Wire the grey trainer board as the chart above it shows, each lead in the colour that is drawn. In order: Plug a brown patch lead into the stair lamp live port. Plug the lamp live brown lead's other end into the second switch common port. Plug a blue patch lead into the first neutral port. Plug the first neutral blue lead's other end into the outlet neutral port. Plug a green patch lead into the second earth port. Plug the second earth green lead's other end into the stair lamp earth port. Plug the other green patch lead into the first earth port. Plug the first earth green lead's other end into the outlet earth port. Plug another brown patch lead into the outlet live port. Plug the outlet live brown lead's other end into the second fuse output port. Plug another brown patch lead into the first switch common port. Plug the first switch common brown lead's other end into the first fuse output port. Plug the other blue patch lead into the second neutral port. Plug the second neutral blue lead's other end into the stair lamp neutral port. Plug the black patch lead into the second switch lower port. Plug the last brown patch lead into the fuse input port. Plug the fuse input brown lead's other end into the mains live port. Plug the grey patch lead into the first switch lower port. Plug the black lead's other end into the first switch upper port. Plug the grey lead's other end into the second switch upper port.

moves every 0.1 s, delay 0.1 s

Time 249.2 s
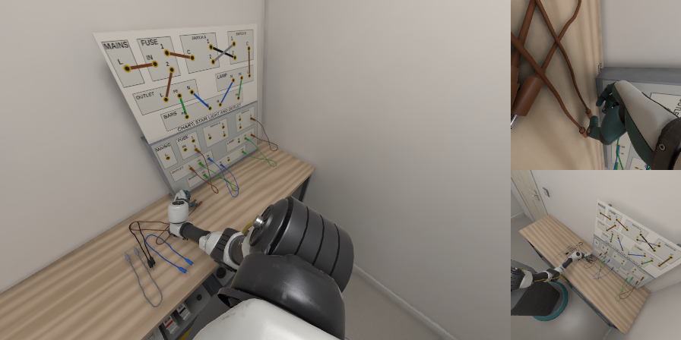C542 R418681387534572560413500550011t517528606i518566608m506543574r490540566l478539560e485624302 E433543

R503506503
R506502509
R507499511
R504500504
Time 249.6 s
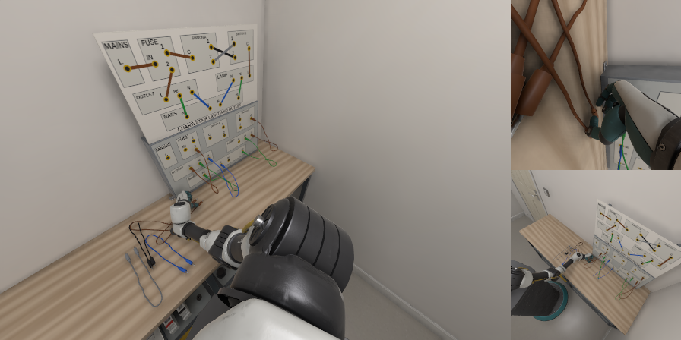C542 R420684390535572560413500550011t517528606i518566608m506543574r490540566l478539560e484623303 E433543

R500501497
Rt501500500
R500502497t501505500i500495500
R501502498
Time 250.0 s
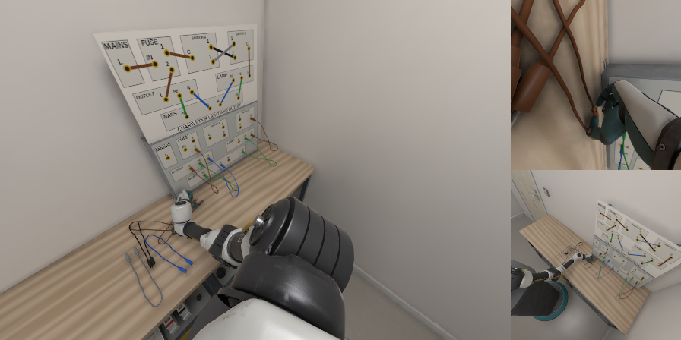C542 R420685390535572560413501550011t516529606i518566608m506543574r490540566l478539560e483622304 E433543

R501503499i500495500
Ri501495500
Rt501502500i501495500
Rt501498500i501495500
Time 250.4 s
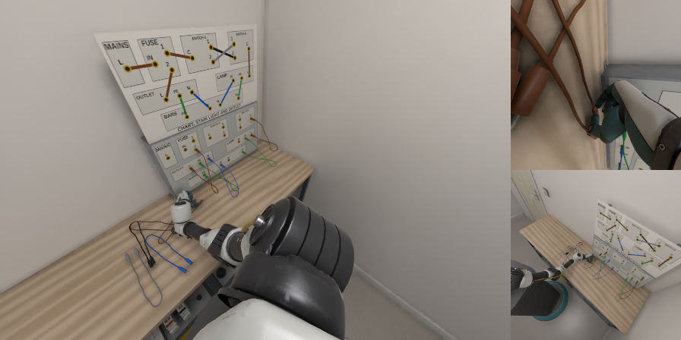C542 R419685390535572560413500550004t516533606i518560608m506543574r490540566l478539560e483622305 E433543

Rt501496500i501495500
R503503497i501495500
R503501497i501495500
R503497497i500495500
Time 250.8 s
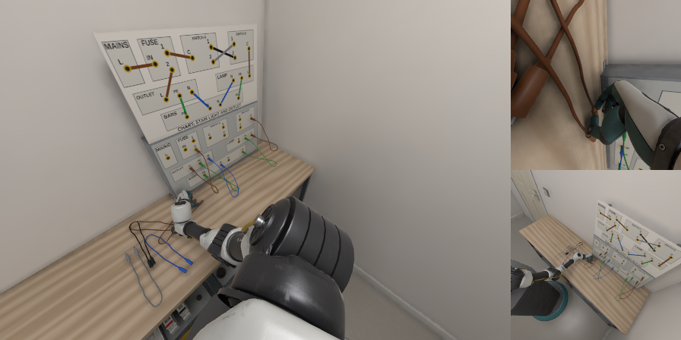C542 R419685390535572560413500550004t517530606i519556608m506543574r490540566l478539560e483622305 E433543

R503491497t501500500i500499500
R502484498t501508497i501494496m500500498r500500498l501501499
R500482498t501514494i502490492m500500497r500500497l501500497
R500488498t500509496i501493495m500500497
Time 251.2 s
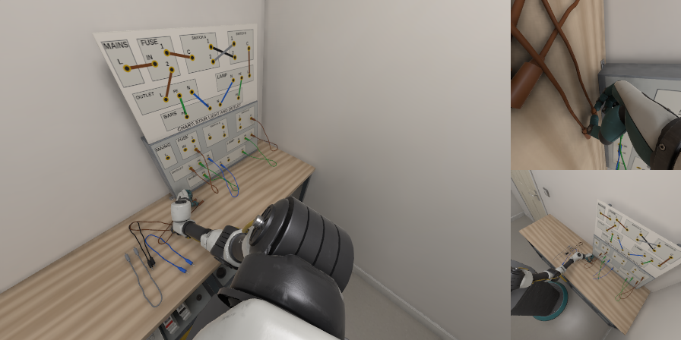C542 R420681390535572560413500550002t518532606i519554608m506543573r490540565l479539559e485623303 E433543

Rm500500497r500500497l501500497
Rt501506496m500500497r500500497l501501497
Rm500500497
R500497499m500500497r500500497l500500498
